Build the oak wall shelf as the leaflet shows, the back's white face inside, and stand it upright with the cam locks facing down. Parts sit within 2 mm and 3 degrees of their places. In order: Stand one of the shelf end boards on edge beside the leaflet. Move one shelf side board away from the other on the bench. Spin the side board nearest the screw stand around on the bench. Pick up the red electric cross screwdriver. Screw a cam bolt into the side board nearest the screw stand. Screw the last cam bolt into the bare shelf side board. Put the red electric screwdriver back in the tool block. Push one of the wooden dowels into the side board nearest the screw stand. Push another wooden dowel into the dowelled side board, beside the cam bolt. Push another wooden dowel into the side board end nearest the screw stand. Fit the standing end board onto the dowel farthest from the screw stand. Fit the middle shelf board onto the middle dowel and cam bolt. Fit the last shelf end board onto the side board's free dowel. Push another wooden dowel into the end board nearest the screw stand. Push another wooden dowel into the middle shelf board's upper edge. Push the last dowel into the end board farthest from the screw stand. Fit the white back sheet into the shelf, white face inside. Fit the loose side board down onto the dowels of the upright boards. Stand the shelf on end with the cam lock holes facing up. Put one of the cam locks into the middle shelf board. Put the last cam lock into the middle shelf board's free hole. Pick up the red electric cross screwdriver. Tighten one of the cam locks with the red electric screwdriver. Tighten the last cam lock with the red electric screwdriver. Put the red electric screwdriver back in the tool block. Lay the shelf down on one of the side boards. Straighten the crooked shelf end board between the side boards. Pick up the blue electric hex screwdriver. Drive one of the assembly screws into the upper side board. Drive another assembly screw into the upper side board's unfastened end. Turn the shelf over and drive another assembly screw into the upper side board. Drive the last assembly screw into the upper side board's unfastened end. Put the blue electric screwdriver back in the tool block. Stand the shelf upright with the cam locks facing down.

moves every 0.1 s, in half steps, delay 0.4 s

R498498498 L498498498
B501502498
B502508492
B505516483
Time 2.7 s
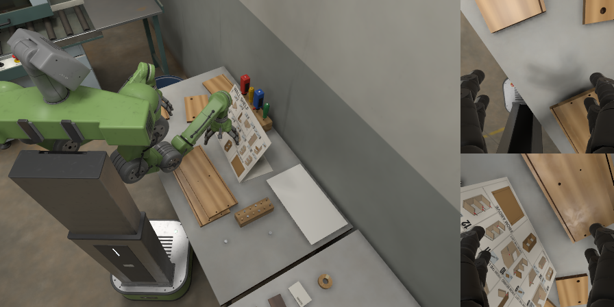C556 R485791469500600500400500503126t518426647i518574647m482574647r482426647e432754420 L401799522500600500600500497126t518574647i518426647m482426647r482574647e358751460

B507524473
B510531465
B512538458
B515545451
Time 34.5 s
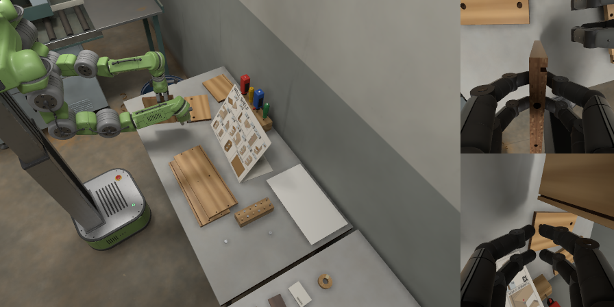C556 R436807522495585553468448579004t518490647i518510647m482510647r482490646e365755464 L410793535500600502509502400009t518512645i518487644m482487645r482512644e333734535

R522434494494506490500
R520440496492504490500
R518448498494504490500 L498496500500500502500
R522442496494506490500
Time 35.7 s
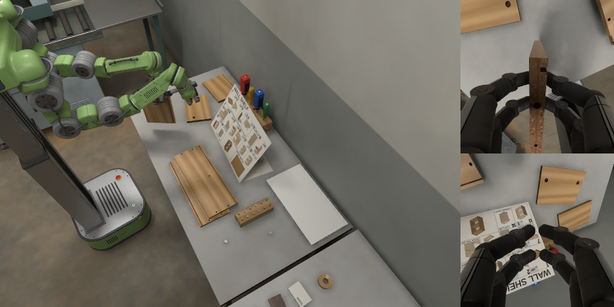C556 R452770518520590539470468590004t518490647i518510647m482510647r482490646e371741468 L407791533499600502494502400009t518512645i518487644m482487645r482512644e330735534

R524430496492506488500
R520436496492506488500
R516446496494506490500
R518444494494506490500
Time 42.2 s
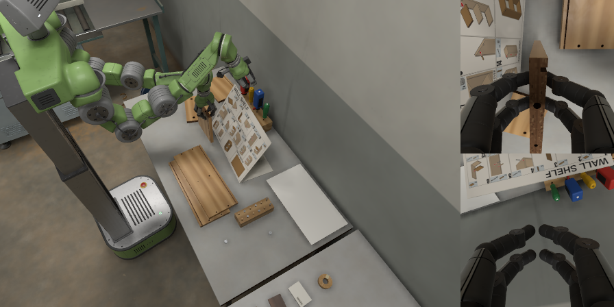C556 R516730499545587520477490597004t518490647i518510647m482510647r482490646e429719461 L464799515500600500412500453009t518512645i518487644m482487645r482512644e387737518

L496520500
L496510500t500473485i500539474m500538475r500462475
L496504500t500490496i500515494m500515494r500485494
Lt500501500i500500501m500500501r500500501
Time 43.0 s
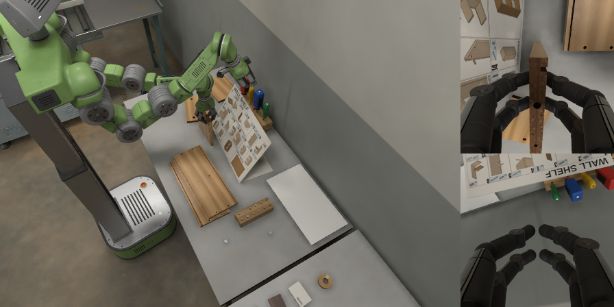C556 R516730499546587520477490597004t518490647i518510647m482510647r482490646e429719461 L465807515500600501412500453010t518513645i518487645m482487645r482513645e387740517

Lt500502500i500498500m500498500r500502500
Li500499500m500499500
Lt500502501i500498501m500498501r500502501
Lt500503501i500497501m500497501r500503501
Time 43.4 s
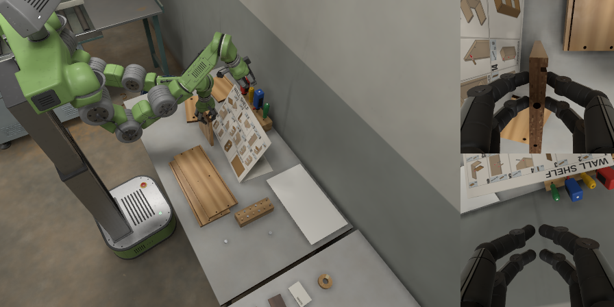C556 R516730499545587520477490597004t518490647i518510647m482510647r482490646e429719461 L465807515500600501412500453015t518515645i518485645m482484645r482515645e388740517

Lt500503501i500497501r500503501
Lt500502501r500503501
Li500498501
Lm500499500
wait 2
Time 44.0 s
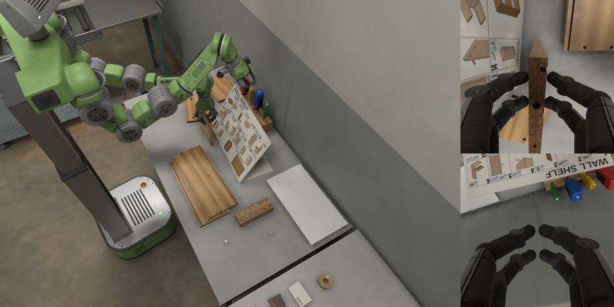C556 R516730499545587520477490597004t518490647i518510647m482510647r482490646e429719461 L465807515500600501412500453023t518520646i518481646m482481646r482519646e388740517

R490520480500498504500t500494500i500505500m500505500r500495500 L496466500t500506500i500495500m500494500r500506500
R484542460500496506500t500489500i500511500m500511500r500489500 L496434500t500508500i500493500m500492500r500508500
R482544456502494506500t500485500i500516500m500516500r500484500 L494424496498494500500t500506500r500506500
R484536460502494506500t500487500i500514500m500514500r500486500 L488430490494488500500
R484540460500496508500 L484436482490480500500r500501500
R482548456500494508500e496510488 L482444476486474500500e490482502
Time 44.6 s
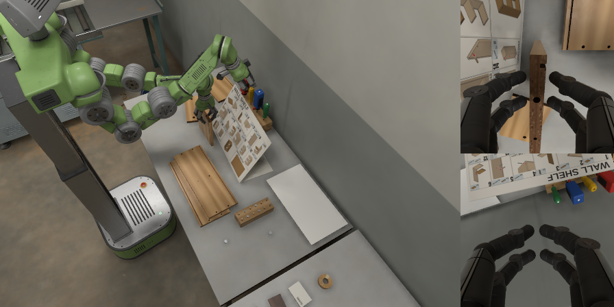C556 R515734497544588520476490597009t518487647i518512647m482512647r482488646e428720460 L465802515500600501412500453031t518524647i518477647m482477646r482523647e387740517

R482550456500494508500 L482462478486474500500
R484548458502494508500e490528474 L484474482488476500500
R484544460502496508500e494528478 L484486482488478500500
R484542458500496508500e492522480 L482492482488476500500
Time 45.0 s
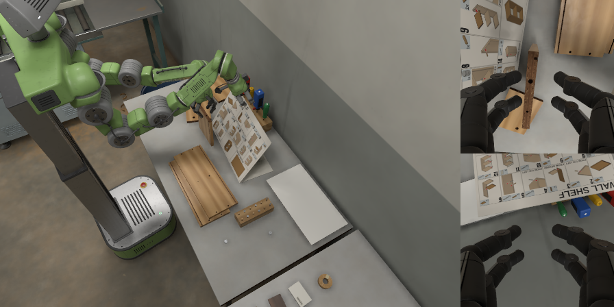C556 R512743487538590523473487596039t518472647i518527647m482527647r482473646e425726454 L463788512501600496417498444039t518528647i518472647m482472646r482528647e386733518

R481554448500494508500e488524474 L480500480484472500500
R477566440500492510500e486528470 L476508478482468500500
R477560444500494510500e488526474 L474516478482468502500
R482546454500494508500e492518480 L476518480482468502500
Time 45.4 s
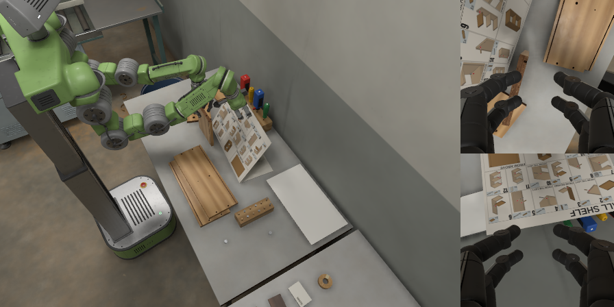C556 R509753478532591525470484594040t518472647i518528647m482528647r482472646e422732448 L460783507503599487429493430039t518528647i518472647m482472646r482528647e382733518

R486544460500494508500e496516482 L478522482482468502500
R484546458502496508500e496518482 L478526484484470502500
R479558446502494510500e496524478 L480522486486474504500e484514502
R477564438500492510500e500512486 L482516490488478504500e478516504
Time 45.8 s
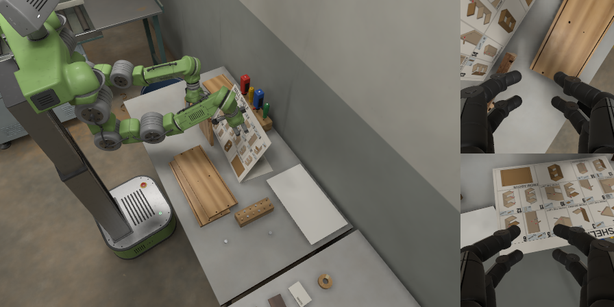C556 R505766466525593527467482593040t518472647i518528647m482528647r482472646e419737443 L456785502507597475447483417039t518528647i518472647m482472646r482528647e376736519

R481558446500494508500e498518480 L482516488486478502500e490510502
R484544458500496506500e500520484 L478524486484474502500
R484542462500494506500 L476524488484472502500
R482548456500494508500 L476524490484474504500
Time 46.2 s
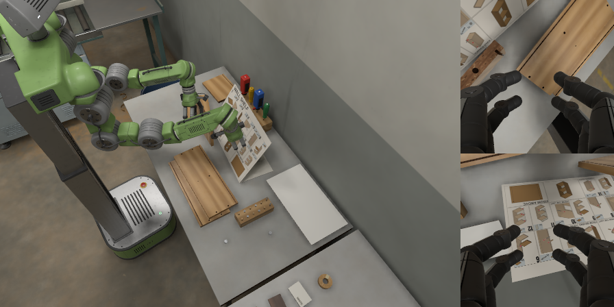C556 R502778456517594529464478591040t518472647i518528647m482528647r482472646e417741439 L452790498511594467466472410039t518528647i518472647m482472646r482528647e369741520

R479558444500494510500 L480522492486478504500
R477566438500494510500 L484522492488480504500
R481556448502494508500 L484526492488480504500
R486542460500494506500 L482532492486478504500
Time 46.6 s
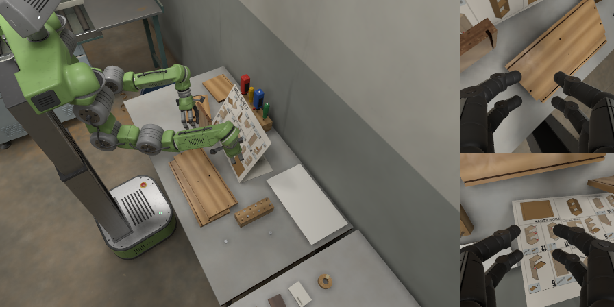C556 R498789446510595530461476589040t518472647i518528647m482528647r482472646e416745435 L448795495516590459484461409039t518528647i518472647m482472646r482528647e362745520

R484542460500494508500 L482532494486478504500
R482550454500494508500 L484530496488482504500
R479560444500494510500 L482540496488480504500
R479564438500494510500 L480554494484476504500
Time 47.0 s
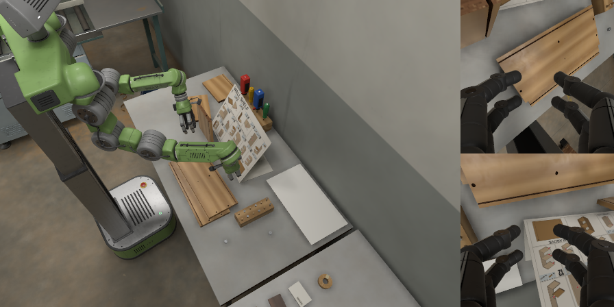C556 R495802434502595532459471587040t518472647i518528647m482528647r482472646e417749430 L445801493520586454500453412039t518528647i518472647m482472646r482528647e356748521

R481554450500494508500 L478566494482474506500
R484540462500496504500 L480570496484476506500
R484542460500496506500 L482560500486482504500
R482552452500494508500 L486548502490486502500
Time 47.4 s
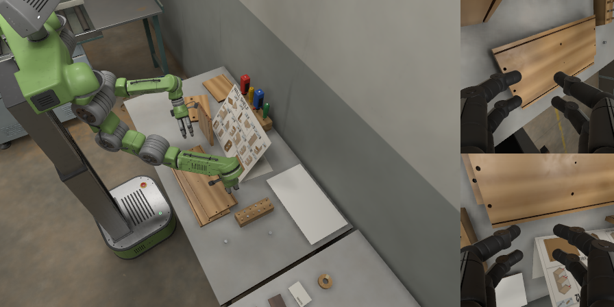C556 R491814424494594533457468584040t518472647i518528647m482528647r482472646e420751426 L442809492525582449515445418039t518528647i518472647m482472646r482528647e350752521

R481556448500494508500 L488552500490486502500
R484550452498494508500 L488558500490486504500
R490530470498496504500 L490538500494490502500
R494508490
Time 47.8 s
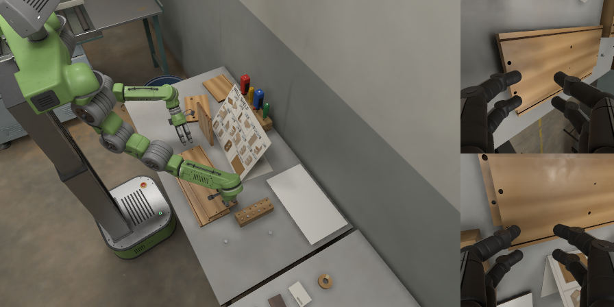C556 R488824414487593533455464582040t518472647i518528647m482528647r482472646e424753421 L439823491530577444530437429039t518528647i518472647m482472646r482528647e345758522

hold
hold
hold
hold
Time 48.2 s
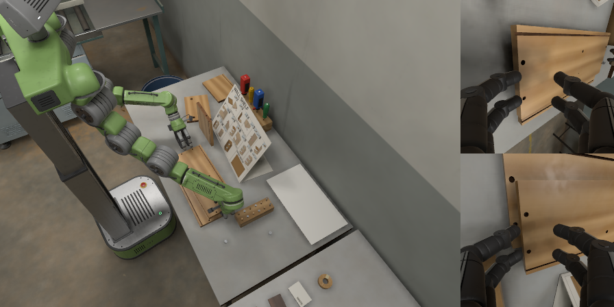C556 R485834405481592533454462580040t518472647i518528647m482528647r482472646e429753415 L437832491533575442537434435039t518528647i518472647m482472646r482528647e343762522

R502500500
L502498500
L500498500
hold
